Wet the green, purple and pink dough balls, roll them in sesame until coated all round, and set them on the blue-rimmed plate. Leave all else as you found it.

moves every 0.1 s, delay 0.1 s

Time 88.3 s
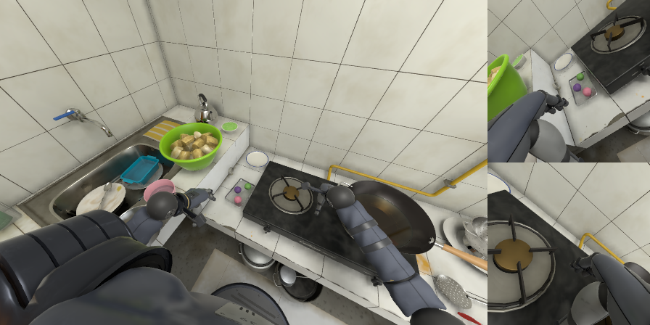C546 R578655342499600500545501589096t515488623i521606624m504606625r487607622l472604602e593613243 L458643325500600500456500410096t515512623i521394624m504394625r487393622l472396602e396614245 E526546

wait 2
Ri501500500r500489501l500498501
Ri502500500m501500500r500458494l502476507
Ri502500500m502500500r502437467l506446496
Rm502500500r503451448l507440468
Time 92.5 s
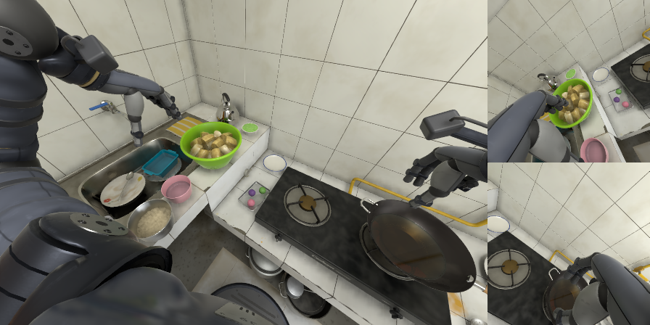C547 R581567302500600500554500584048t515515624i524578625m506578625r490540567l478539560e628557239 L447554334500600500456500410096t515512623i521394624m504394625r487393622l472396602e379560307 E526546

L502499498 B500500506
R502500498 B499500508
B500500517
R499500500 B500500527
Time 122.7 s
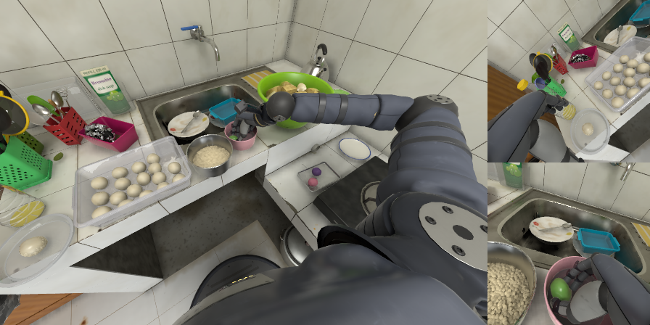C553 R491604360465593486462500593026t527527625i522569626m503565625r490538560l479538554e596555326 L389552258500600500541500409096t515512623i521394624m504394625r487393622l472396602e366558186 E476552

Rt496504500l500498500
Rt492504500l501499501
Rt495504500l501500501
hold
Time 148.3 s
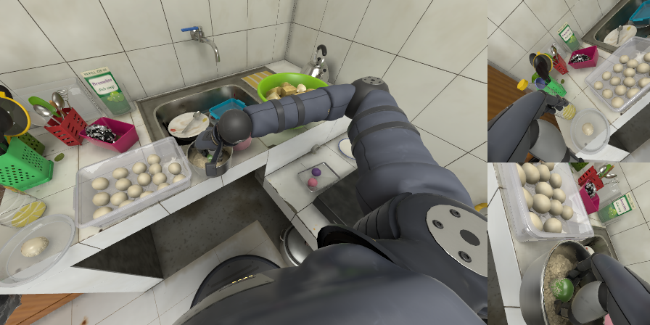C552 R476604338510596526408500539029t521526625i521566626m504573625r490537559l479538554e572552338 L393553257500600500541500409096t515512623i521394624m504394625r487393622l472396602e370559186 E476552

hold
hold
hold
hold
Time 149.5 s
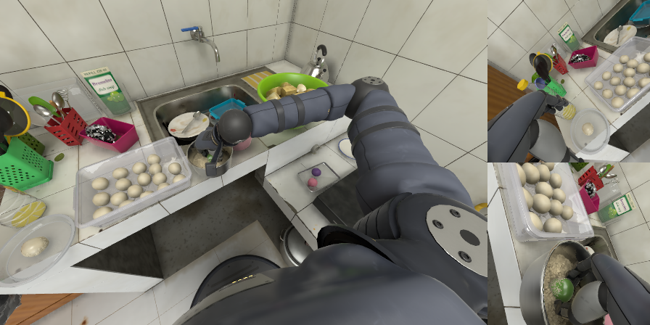C552 R476604338510596526408500539029t521526625i521566626m504573625r490537559l479538554e572552338 L393553257500600500541500409096t515512623i521394624m504394625r487393622l472396602e370559186 E476552

hold
hold
hold
hold
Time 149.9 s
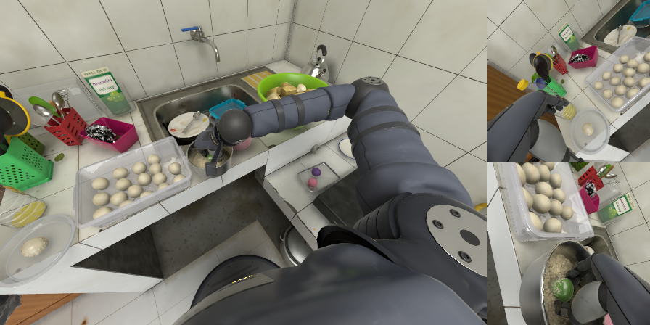C552 R476604338510596526408500539029t521526625i521566626m504573625r490537559l479538554e572552338 L393553257500600500541500409096t515512623i521394624m504394625r487393622l472396602e370559186 E476552

hold
hold
hold
hold
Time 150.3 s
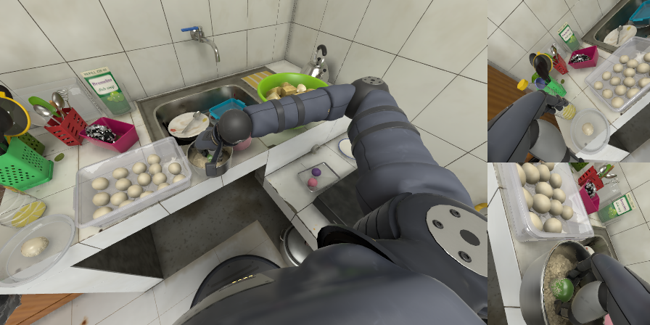C552 R476604338510596526408500539029t521526625i521566626m504573625r490537559l479538554e572552338 L393553257500600500541500409096t515512623i521394624m504394625r487393622l472396602e370559186 E476552

hold
Rt493492499i503510499m502502500r500502505l500501505
Rt492483499i503519499m502509500
Rt493484499i503521499
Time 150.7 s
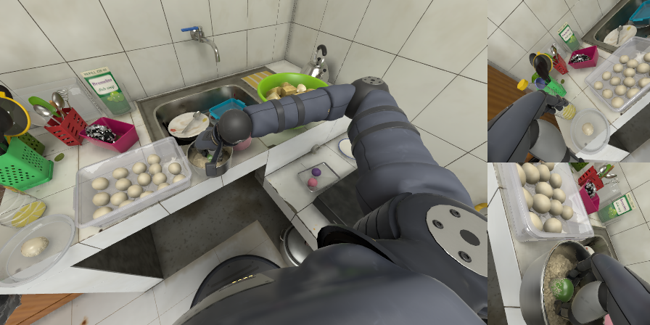C552 R476604338510596526408500539032t520524625i522568626m505573625r491538560l479538555e572552338 L393553257500600500541500409096t515512623i521394624m504394625r487393622l472396602e370559186 E476552

Rt499492500i502515499r500500502
Rt501499500i501508499r500500502l500500501
Ri499498500
Ri499494501r499501501
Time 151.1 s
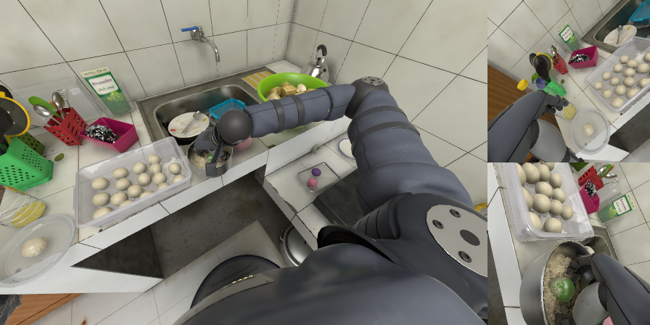C552 R476604338510596526408500539060t514510624i525590624m506582625r491539565l479539559e572552338 L393553257500600500541500409096t515512623i521394624m504394625r487393622l472396602e370559186 E476552

R500499500i499493501
R500496500498500500500
R499491499494500502500
R498486498490500504500
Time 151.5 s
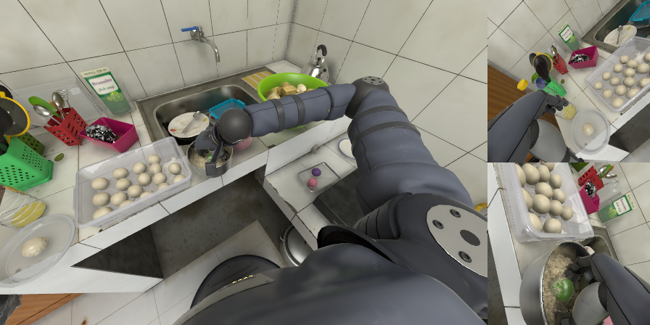C552 R476604338510596525408500539056t515511624i524583625m506582625r490540566l479539560e572552338 L393553257500600500541500409096t515512623i521394624m504394625r487393622l472396602e370559186 E476552

R498481497487500505500
R498481498488503505500
R498488499494510504500
R498495499498516502500
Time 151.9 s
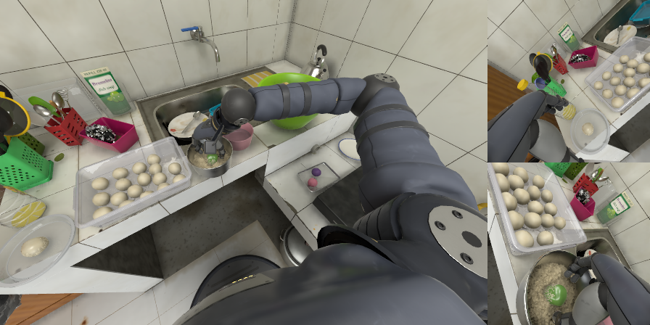C552 R475597337504600508409500541056t515511624i524582625m506582625r490540566l478539560e575550337 L393553257500600500541500409096t515512623i521394624m504394625r487393622l472396602e370559186 E476552

R499498500499518501500
R500499501499518500500
R500500500499517500500e486495503
R500500500500518501500
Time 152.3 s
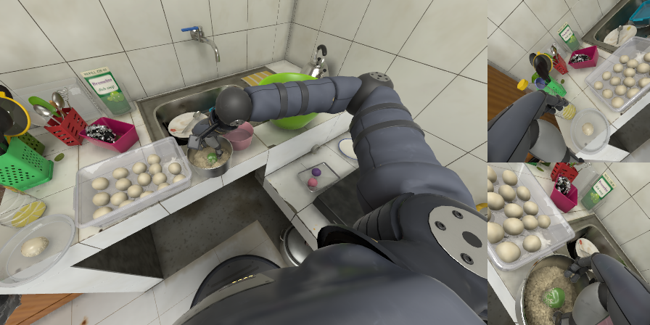C552 R475595337503600504422500563056t515511624i524582625m506582625r490540566l478539560e571550338 L393553257500600500541500409096t515512623i521394624m504394625r487393622l472396602e370559186 E476552

R499500500500518501500
R499501500499517500500
R500500500500517500500
R500500500500518500500
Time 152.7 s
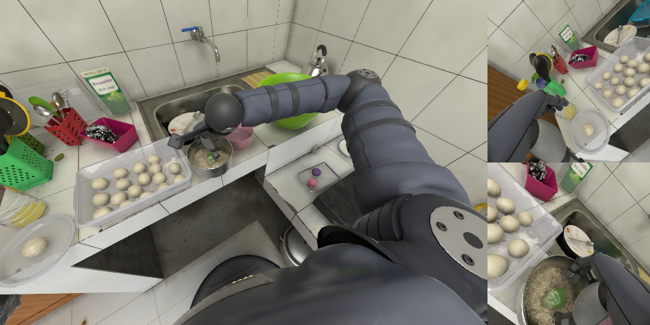C552 R474595336503600502442500581056t515511624i524582625m506582625r490540566l478539560e565549340 L393553257500600500541500409096t515512623i521394624m504394625r487393622l472396602e370559186 E476552

R500500500500518501500
R500500500500517501500
R500500500499517500500e482497501
R500500500499518500500
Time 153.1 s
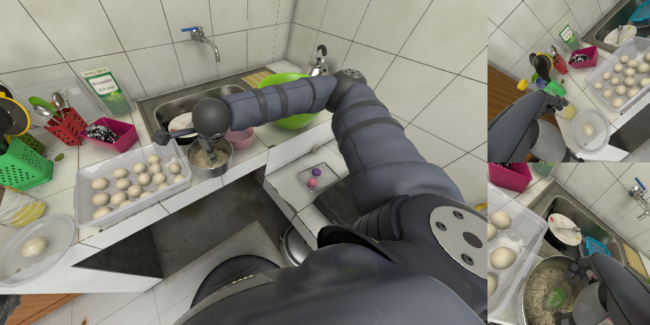C552 R474595336503600502466499594056t515511624i524582625m506582625r490540566l478539560e558549340 L393553257500600500541500409096t515512623i521394624m504394625r487393622l472396602e370559186 E476552

R500500500500518501500e482496500
R500501500500517501500e485491500
R500500500500517500500e483485499
R500500500500518500500e484484499
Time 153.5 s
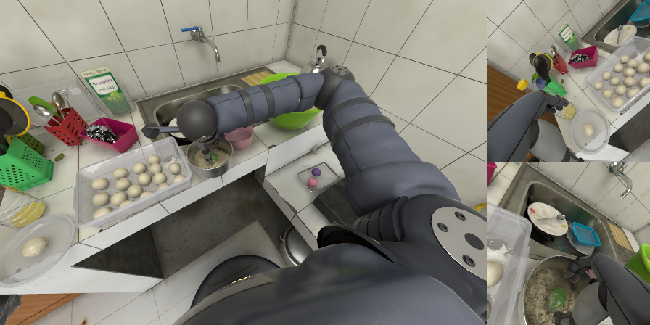C552 R474596336502600500492500600056t515511624i524582625m506582625r490540566l478539560e551547341 L393553257500600500541500409096t515512623i521394624m504394625r487393622l472396602e370559186 E476552

R500500500500518501500e485485498
R500500500500517501500e485485497
R500500500500517501500e486485497
R500500500500515500500e486484496
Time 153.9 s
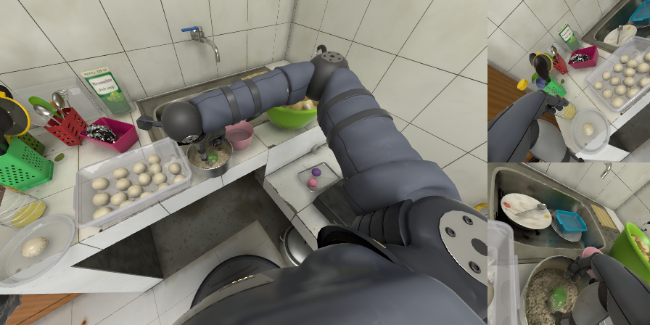C552 R474596336501600500520500598056t515511624i524582625m506582625r490540566l478539560e544540340 L393553257500600500541500409096t515512623i521394624m504394625r487393622l472396602e370559186 E476552

R500501500500512500500e489485496
R500500500500509500500e493489497
hold
R501500500
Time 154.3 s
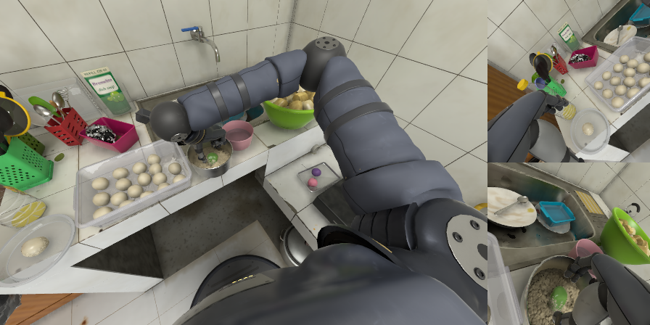C552 R473597333500600500539500592056t515511624i524582625m506582625r490540566l478539560e538536334 L392555253500600500541500409096t515512623i521394624m504394625r487393622l472396602e369561182 E476552

hold
hold
hold
R501509499e499496499
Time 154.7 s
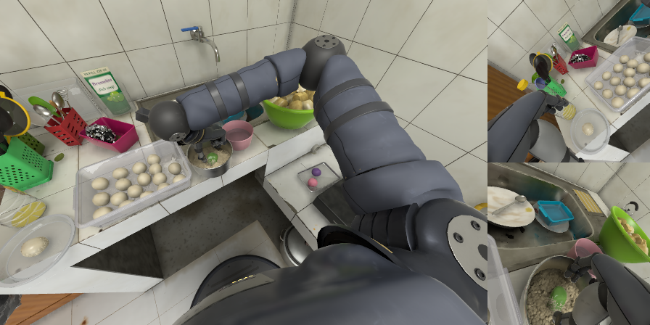C552 R474596336500600500539500592056t515511624i524582625m506582625r490540566l478539560e539534338 L393553257500600500541500409096t515512623i521394624m504394625r487393622l472396602e370559186 E476552

R502517498e497493498
R503519498e496493498
R503518499e496493498
R502512499e497497499
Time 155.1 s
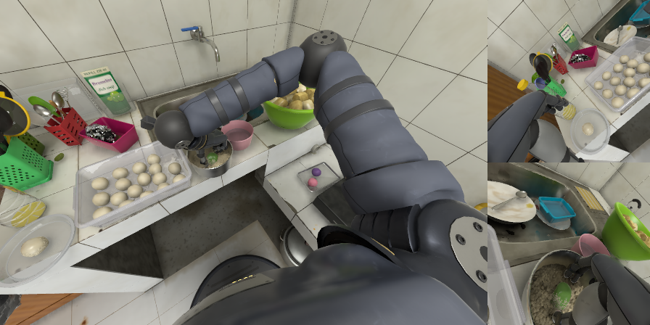C552 R475601336500600500539500592056t515511624i524582625m506582625r490540566l478539560e538531337 L393553257500600500541500409096t515512623i521394624m504394625r487393622l472396602e370559186 E476552

Re500499500
Rm500501500
hold
hold
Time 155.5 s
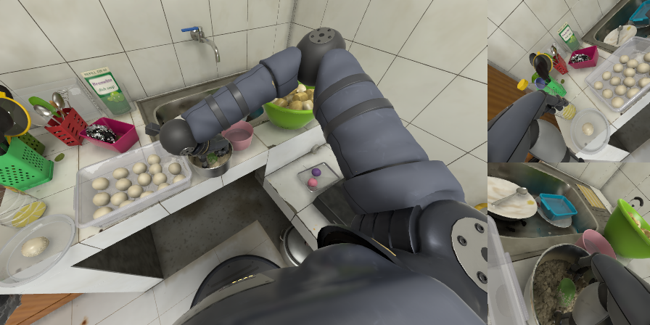C552 R476605336500600500539500592056t515511624i524582625m506582625r490540566l478539560e537531337 L393553257500600500541500409096t515512623i521394624m504394625r487393622l472396602e370559186 E476552

hold
hold
Ri499500500
hold
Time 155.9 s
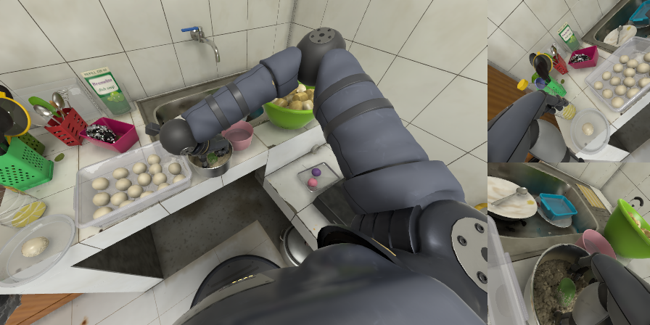C552 R476605336500600500539500592056t515511624i524582625m506582625r490540566l478539560e537531337 L393553257500600500541500409096t515512623i521394624m504394625r487393622l472396602e370559186 E476552

hold
Ri500499500m500501499
hold
hold
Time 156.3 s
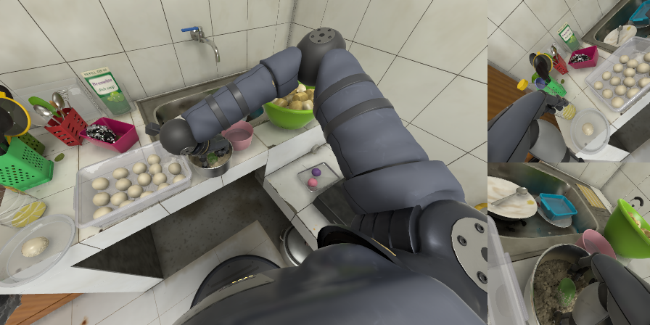C552 R476605336500600500539500592056t515511624i523582625m506582625r490540566l478539560e537531337 L393553257500600500541500409096t515512623i521394624m504394625r487393622l472396602e370559186 E476552

hold
hold
hold
Rm500502501
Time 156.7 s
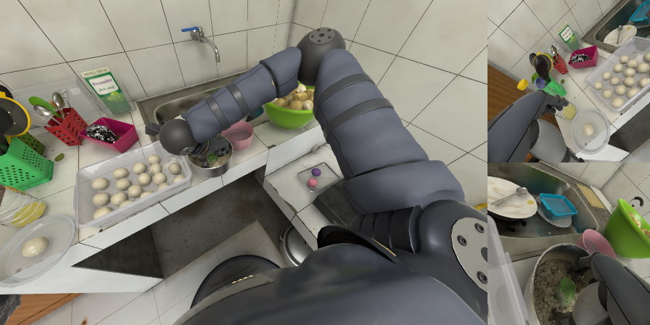C552 R476605336500600500539500592056t515511624i523582625m506582625r490540566l478539560e537531337 L393553257500600500541500409096t515512623i521394624m504394625r487393622l472396602e370559186 E476552

hold
Ri501500501
hold
hold
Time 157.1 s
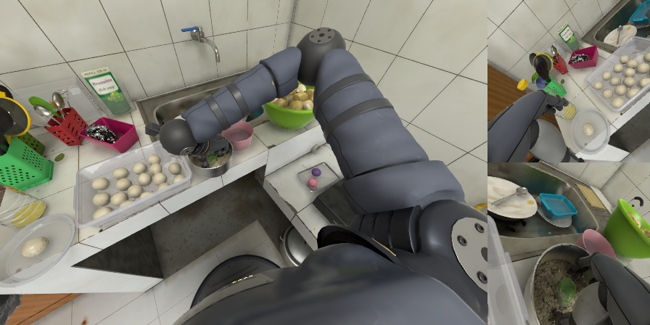C552 R476605336501600500539500592056t515511624i524582626m506583625r490540566l478539560e537531337 L393553257500600500541500409096t515512623i521394624m504394625r487393622l472396602e370559186 E476552

Ri500499500m499500500
Ri500499499
hold
Rt500510500i497491500m498501500r500498494l501499495
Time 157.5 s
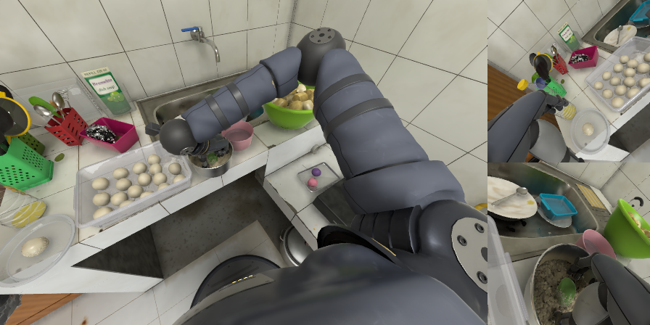C552 R476605336500600500539500592056t515511624i524582626m506583625r490540566l478539560e537531337 L393553257500600500541500409096t515512623i521394624m504394625r487393622l472396602e370559186 E476552

Rt500514500i497490500m498490500
Ri498489500m498489500r500498494
R500500500
hold
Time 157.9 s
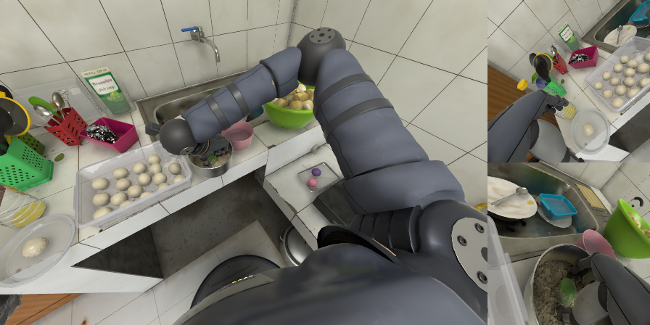C552 R476605336501600500539500592038t515522624i522575626m504576626r490538560l479538555e537531337 L393553257500600500541500409096t515512623i521394624m504394625r487393622l472396602e370559186 E476552

hold
Ri499495499
hold
hold
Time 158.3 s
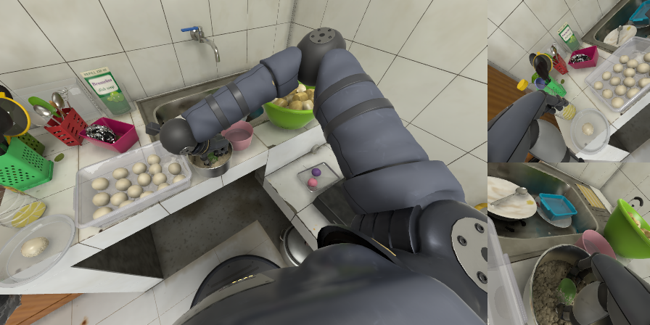C552 R476605336501600500539500592035t515523625i522573626m503574626r490537559l479538554e537531337 L393553257500600500541500409096t515512623i521394624m504394625r487393622l472396602e370559186 E476552

L500500499
hold
hold
hold
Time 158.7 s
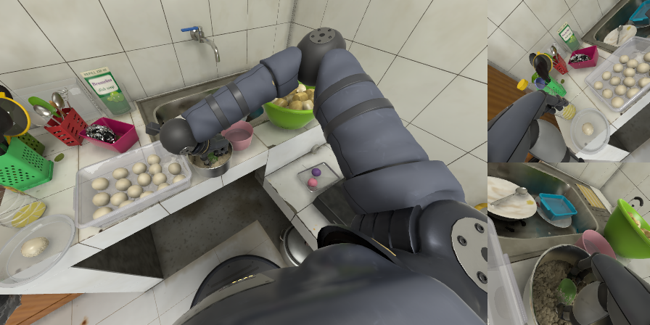C552 R476605336501600500539500592035t515524625i521573626m503574626r490537559l479538554e537531337 L393553256500600500541500409096t515512623i521394624m504394625r487393622l472396602e370560186 E476552

hold
hold
hold
hold
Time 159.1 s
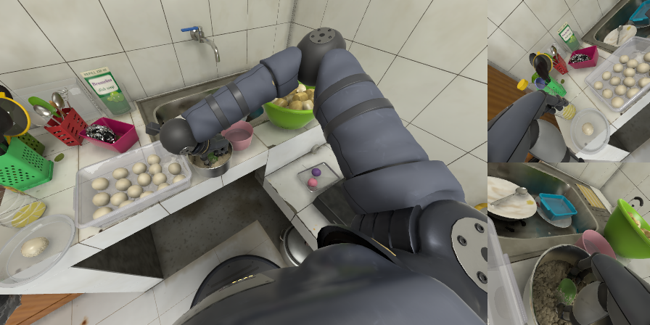C552 R476605336501600500539500592035t515524624i521573626m503574626r490537559l479538554e537531337 L393553257500600500541500409096t515512623i521394624m504394625r487393622l472396602e370560186 E476552

hold
hold
hold
hold
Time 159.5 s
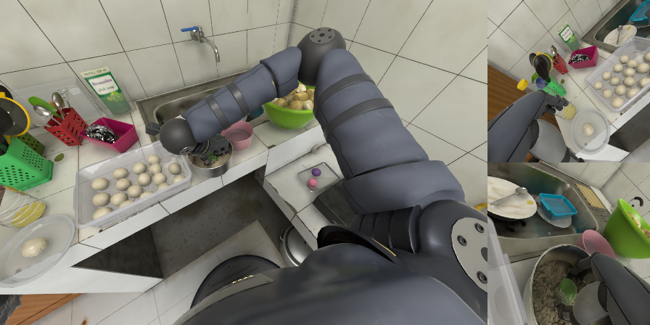C552 R476605336501600500539500592035t515524624i521573626m503574626r490537559l479538554e537531337 L393553257500600500541500409096t515512623i521394624m504394625r487393622l472396602e370560186 E476552

hold
hold
hold
hold
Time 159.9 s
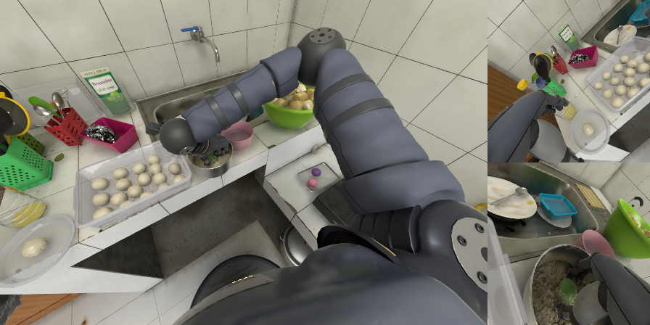C552 R476605336501600500539500592035t515524624i521573626m503574626r490537559l479538554e537531337 L393553257500600500541500409096t515512623i521394624m504394625r487393622l472396602e370560186 E476552

hold
hold
hold
hold
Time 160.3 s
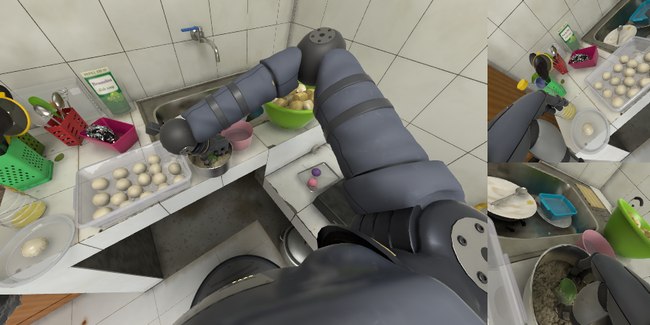C552 R476605336501600500539500592035t515524624i521573626m503574626r490537559l479538554e537531337 L393553257500600500541500409096t515512623i521394624m504394625r487393622l472396602e370560186 E476552

hold
hold
hold
hold
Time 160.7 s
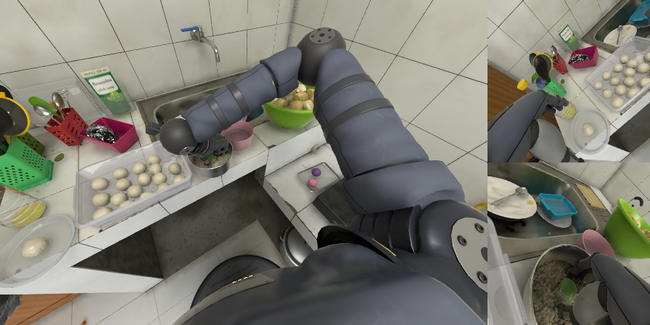C552 R476605336501600500539500592035t515524624i521573626m503574626r490537559l479538554e537531337 L393553257500600500541500409096t515512623i521394624m504394625r487393622l472396602e370560186 E476552

hold
hold
hold
hold
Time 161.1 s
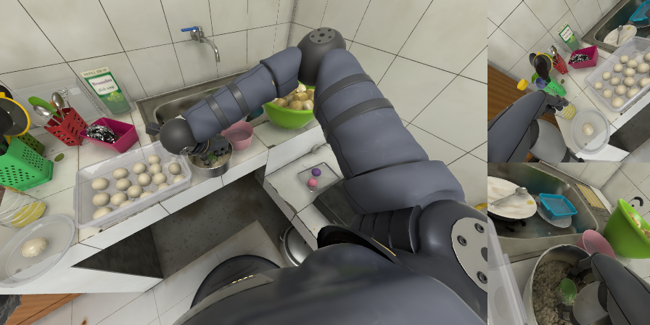C552 R476605336501600500539500592035t515524624i521573626m503574626r490537559l479538554e537531337 L393553257500600500541500409096t515512623i521394624m504394625r487393622l472396602e370560186 E476552

hold
hold
hold
hold
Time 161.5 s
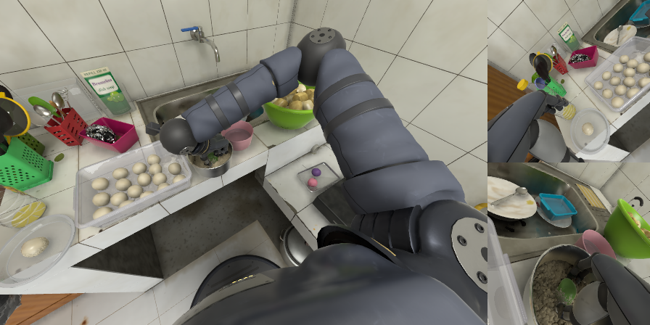C552 R476605336501600500539500592035t515524624i521573626m503574626r490537559l479538554e537531337 L393553257500600500541500409096t515512623i521394624m504394625r487393622l472396602e370560186 E476552

hold
hold
hold
hold
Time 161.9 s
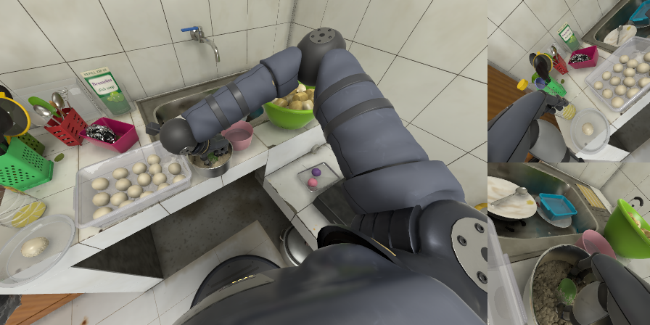C552 R476605336501600500539500592035t515524624i521573626m503574626r490537559l479538554e537531337 L393553257500600500541500409096t515512623i521394624m504394625r487393622l472396602e370560186 E476552

hold
hold
hold
hold
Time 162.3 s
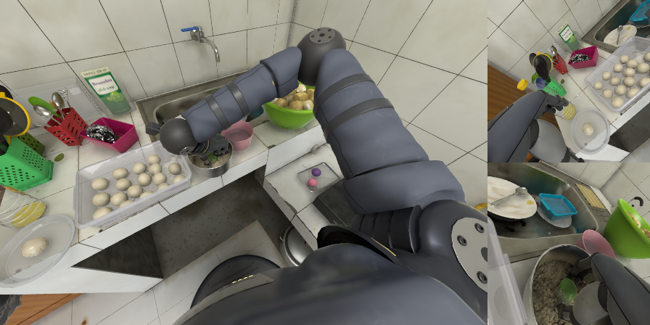C552 R476605336501600500539500592035t515524624i521573626m503574626r490537559l479538554e537531337 L393553257500600500541500409096t515512623i521394624m504394625r487393622l472396602e370560186 E476552

hold
hold
hold
hold
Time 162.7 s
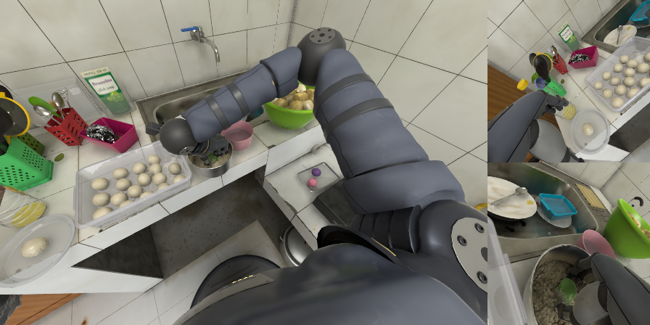C552 R476605336501600500539500592034t515524624i521573626m503574626r490537559l479538554e537531337 L393553257500600500541500409096t515512623i521394624m504394625r487393622l472396602e370560186 E476552

hold
hold
hold
hold
